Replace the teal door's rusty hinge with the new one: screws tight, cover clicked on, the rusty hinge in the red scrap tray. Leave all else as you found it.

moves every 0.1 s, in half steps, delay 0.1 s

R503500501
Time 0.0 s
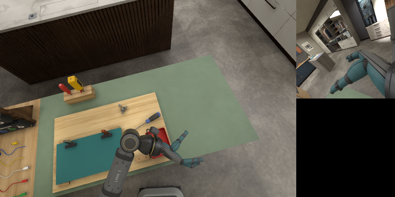C565 R527638264587525543540514410080t513490603i518589604m503590605e453657200

Rm500499500
Ri498500500m500484499
Ri496500500m500463488
Ri496500500m501453468
Ri497500500m502464463
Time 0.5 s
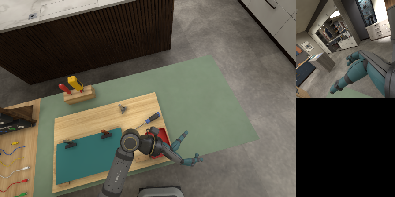C565 R527638264587525543540514410069t513490603i515589604m504553593e453657200

Rm501484473
hold
Rm500498494
Rm500499495
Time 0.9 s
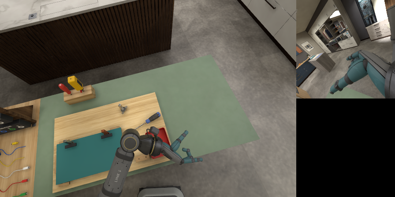C565 R527638264587525543540514410061t513489603i513589604m505537566e453657200

R502494499
R502480499e500480500
R502460499e500462500
R503442501e503444501
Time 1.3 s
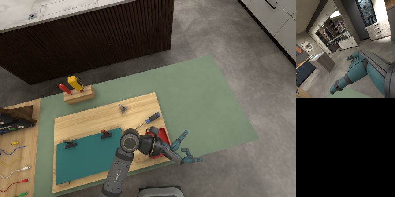C565 R527635264587525543540514410060t513489603i513589604m505536562e453655200

R503434501e504438503
R503434501e503438501
R502444499e497442499
R502462499e495456498
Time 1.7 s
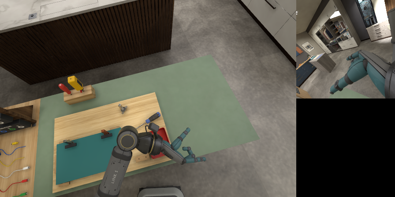C565 R527625264587525543540514410060t513489603i513589604m505536562e454645200

hold
hold
hold
hold
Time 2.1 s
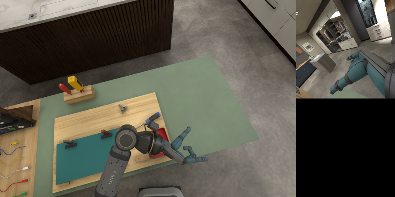C565 R527623264587525543540514410060t513489603i513589604m505536562e453642200

R500504504497488499500
R496512509493474499500
R490522515488452499500
R485532519484436499500
R479538525482424500500
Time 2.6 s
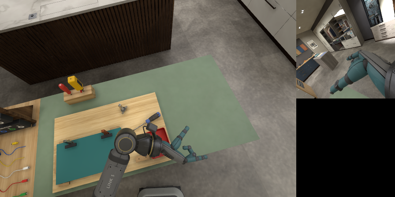C565 R526625266580526554553510416060t513489603i513589604m505536562e447641193

R473542530481418499500
R464544535481414499500
R457544538480414497500
R448544543478414498500
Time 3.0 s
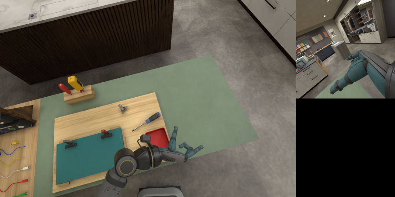C565 R520632271551533580584503446060t513489603i513589604m505536562e442636177

R439542548478414498500
R430542552479412500500
R421542555479412500500
R413544559479412500500
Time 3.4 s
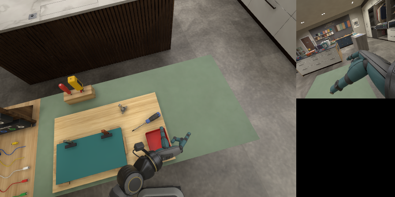C565 R509639279511543590599498489060t513489603i513589604m505536562e449624165

R406544563481414499500
R407540560481420499500
R413534557484428499500
R429524546488444499500
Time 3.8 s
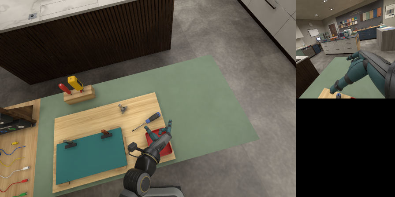C565 R494646287473552581594498533060t513489603i513589604m505536562e467610165

R446514535491458500500
R468504521496474500500
hold
hold
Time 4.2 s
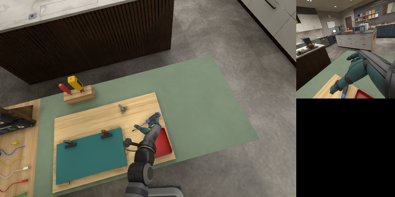C565 R485649292456556570585500553060t513489603i513589604m505536562e478607168

hold
hold
R503500501
hold
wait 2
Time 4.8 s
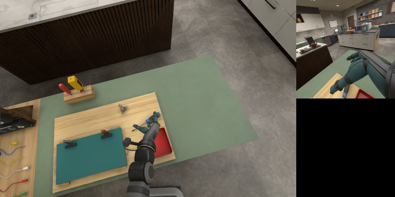C565 R484649292455556570584500554060t513489603i513589604m505536562e479607168

hold
R504500503
hold
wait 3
B500499500
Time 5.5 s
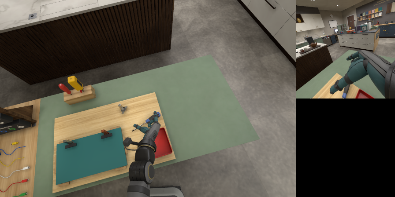C565 R485649293455556570584500554060t513489603i513589604m505536562e479607168

B501494501
B502488502
B503480503
B504474504
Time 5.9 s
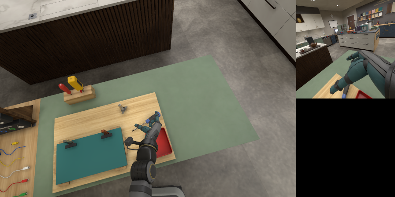C565 R488649293455556570584500555060t513489603i513589604m505536562e483607169

B505467505
B506462506
B507456507
B508450508
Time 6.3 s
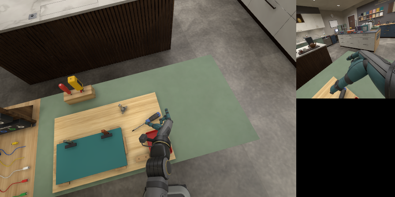C565 R500649296454556569583500556060t513489603i513589604m505536562e498607172

B509445509
B510440510
B511436510
B511432510
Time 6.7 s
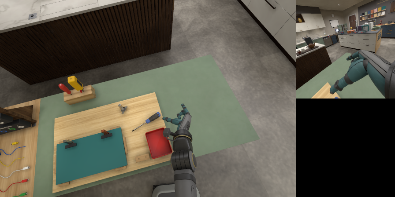C565 R520649301452556567581500558060t513489603i513589604m505536562e520607177

B512430511
B512427512
B512425512
B512423512
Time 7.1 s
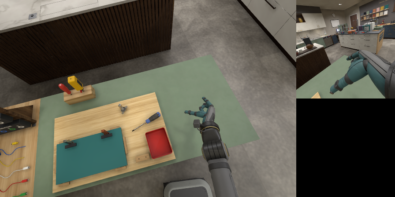C565 R544649309450556566579500561060t513489603i513589604m505536562e548607185

B513423512
B513423512
B513423512
B513424512
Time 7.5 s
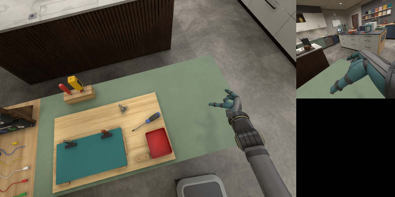C565 R569649317448556564577500563060t513489603i513589604m505536562e578607193

B512426512
B512429512
B511432511
B511435510
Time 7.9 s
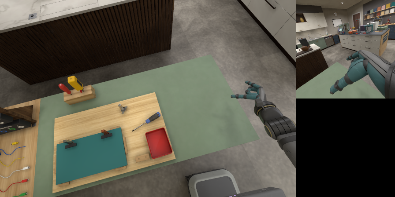C565 R593649326445556562575500566060t513489603i513589604m505536562e605607202

B510438510
B509443509
B508448508
B507454507
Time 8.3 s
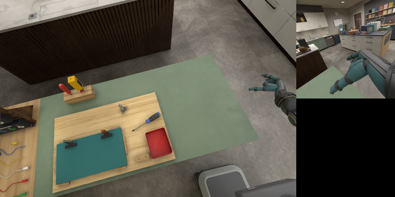C565 R612649334444556561573500568060t513489603i513589604m505536562e627607210

B507459507
B506465506
B505472505
B503479503
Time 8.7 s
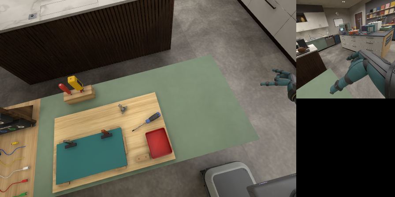C565 R623649339443556560572500569060t513489603i513589604m505536562e641607216

B502485502
B501491501
B501496502
B500496506
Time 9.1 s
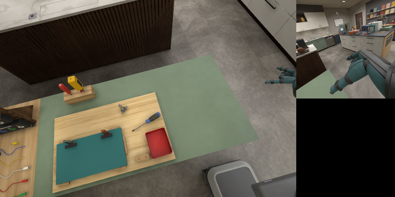C565 R626649340443556560572500569060t513489603i513589604m505536562e645607217

B500492513
B500487521
B501482528
B501477535
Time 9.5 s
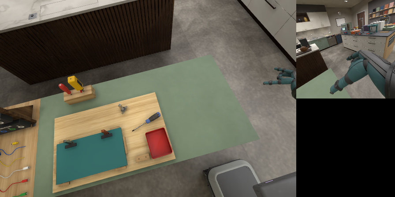C565 R623649339440556557568500573060t513489603i513589604m505536562e648607217

B501472542
B501468549
B502464555
B502461560
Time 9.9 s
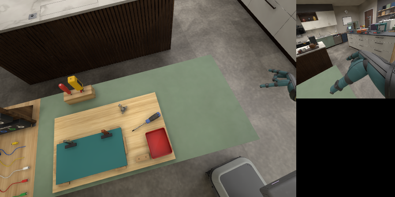C565 R616649335433556548558500582060t513489603i513589604m505536562e657607218

B502457566
B503454571
B504451575
B504449579
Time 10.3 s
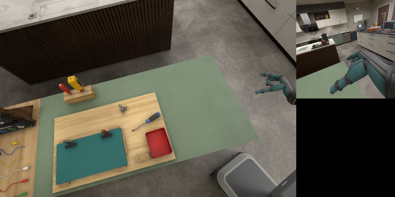C565 R607649329424556534541500591060t513489603i513589604m505536562e670607222

B504447583
B504445586
B504443587
B504442589
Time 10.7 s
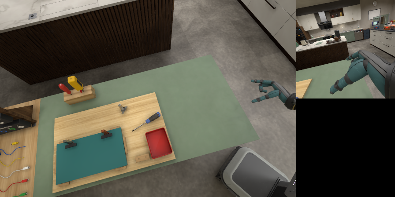C565 R598649319419556515518500598060t513489603i513589604m505536562e685607230

B505442590
B505442591
R499500503 B505441590
B505442589
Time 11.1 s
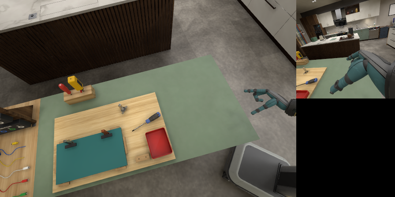C565 R591649306417556494492500600060t513489603i513589604m505536562e698607242

B505443588
B504445586
B504446583
B504448580
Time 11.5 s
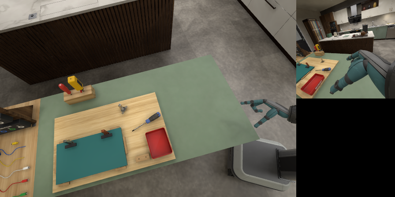C565 R588649293421556474468500595060t513489603i513589604m505536562e707607257

B504451576
B503454571
B502457566
B502460562
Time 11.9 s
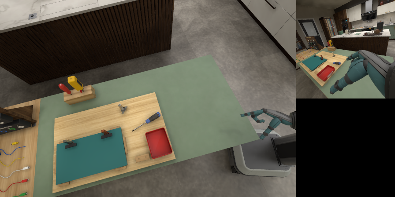C565 R588649281428556458450500586060t513489603i513589604m505536562e712607270

B502464556
B502468550
B501472543
B501476537
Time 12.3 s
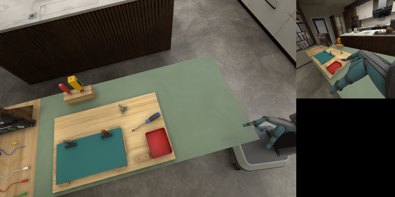C565 R589649273435556448438500578060t513489603i513589604m505536562e713607280

B500481529
B500485522
B500490515
hold
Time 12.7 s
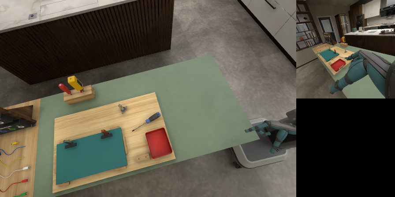C565 R591649270439556444432500574060t513489603i513589604m505536562e714607285

B500497502
B500493500
B500485500
B500477500
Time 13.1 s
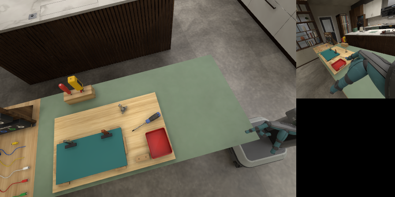C565 R590649273439556444432500573060t513489603i513589604m505536562e713607288

B500470500
B500464500
B500458499
B500451499
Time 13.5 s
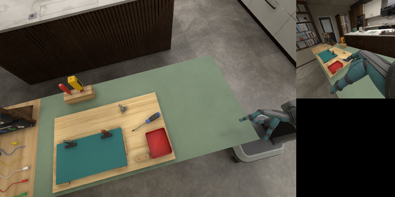C565 R587649285439556444432500573060t513489603i513589604m505536562e710607302

B500445500
B500440500
B500436500
B500432499
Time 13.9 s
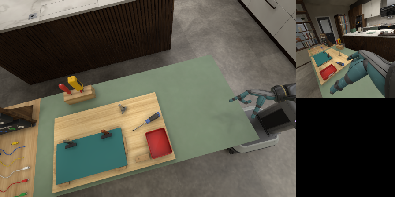C565 R582649309439556444432500573060t513489603i513589604m505536562e705607325

B500429500
B500426500
B500424500
B500423499
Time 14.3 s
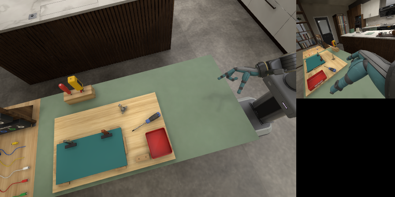C565 R575649338439556444432500574060t513489603i513589604m505536562e698607354

B500422499
B500422499
B500423500
B500425500
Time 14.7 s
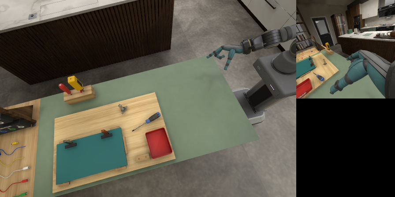C565 R568649369439556444432500574060t513489603i513589604m505536562e691607385

B500427500
B500430499
B500433499
B500438500
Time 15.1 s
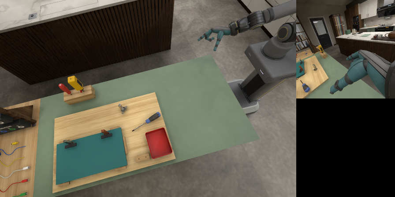C565 R561649398439556444432500574060t513489603i513589604m505536562e685607413

B500443500
B500448500
B500454499
B500460500
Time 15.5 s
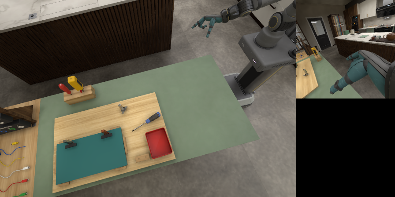C565 R556649421439556444433500574060t513489603i513589604m505536562e680607434

B500467500
B500473500
B500481500
B500488500
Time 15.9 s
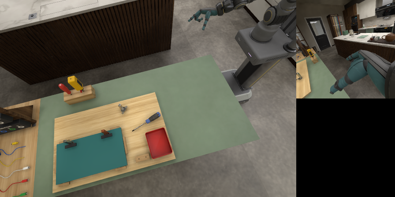C565 R554649431439556444432500574060t513489603i513589604m505536562e678607446

hold
B500497504
B500494510
B500489517
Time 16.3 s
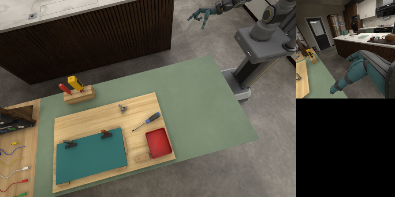C565 R554649430439556444432500573060t513489603i513589604m505536562e677607447

B500484524
B500480532
B501476539
B501472545
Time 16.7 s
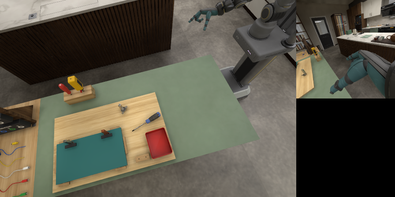C565 R556649426444556439426500567060t513489603i513589604m505536562e677607453

B502468551
B502464557
B502461562
B502458567
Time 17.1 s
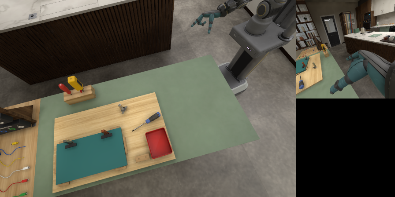C565 R560649417455556431416500555060t513489603i513589604m505536562e676607463

B503455572
B504452577
B504450580
B504448583
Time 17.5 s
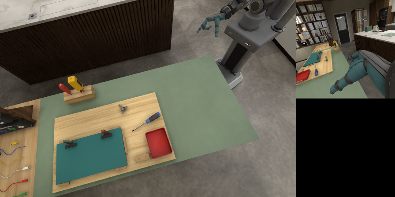C565 R568649407470556423407500536060t513489603i513589604m505536562e671607477

B504447586
B504445588
B504444589
B505443590
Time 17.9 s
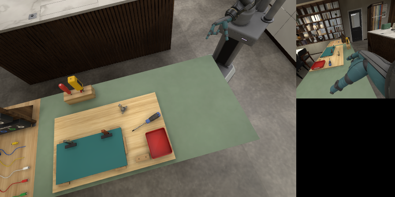C565 R580649398490556418401500512060t513489603i513589604m505536562e663607491

B505444591
B505444591
B504444590
B504445588
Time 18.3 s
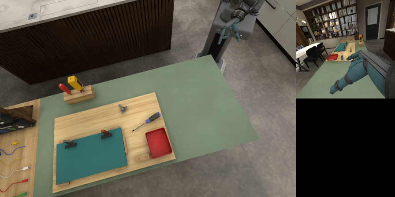C565 R594649392511556418401500486060t513489603i513589604m505536562e650607502

B504446586
B504448583
B504450580
B504452577
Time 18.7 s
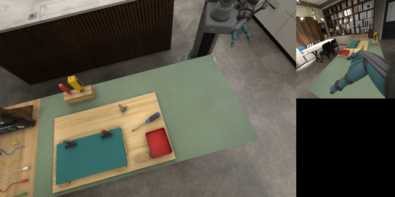C565 R607649390531556423407500463060t513489603i513589604m505536562e637607510

B503455573
B503458568
B502461563
B502464557
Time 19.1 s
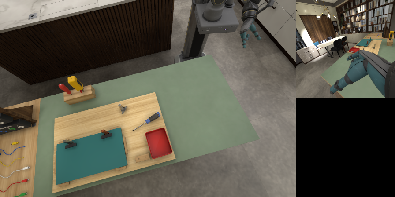C565 R621649390546556431417500444060t513489603i513589604m505536562e624607514

B501468551
B501472545
B501476539
B501480532
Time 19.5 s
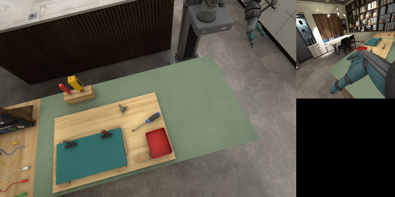C565 R627649391554556437424500435060t513489603i513589604m505536562e616607515

B501484525
B500488518
B500493511
B500497505
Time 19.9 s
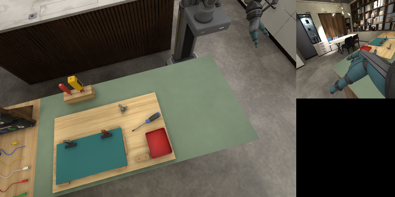C565 R630649392557556440428500431060t513489603i513589604m505536562e612607515

B500496501
B500490500
B500483500
B501476500
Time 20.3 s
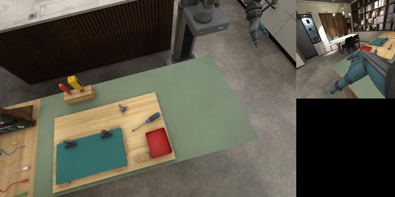C565 R627649392557556440428500430060t513489603i513589604m505536562e608607514

B501469500
B501462500
B501457500
B502451500
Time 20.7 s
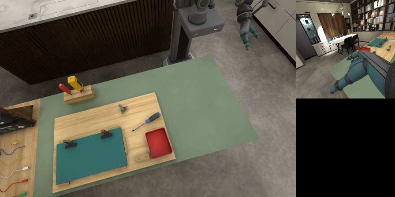C565 R613649388557556440428500430060t513489603i513589604m505536562e594607510

B502446501
B502441501
B502437500
B502433500
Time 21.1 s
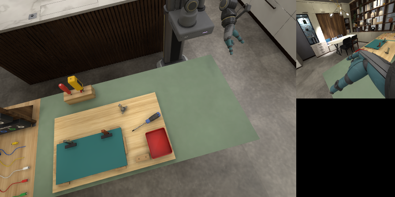C565 R591649381558556440428500430060t513489603i513589604m505536562e572607504

B502430501
B503427501
B503425501
B503423500
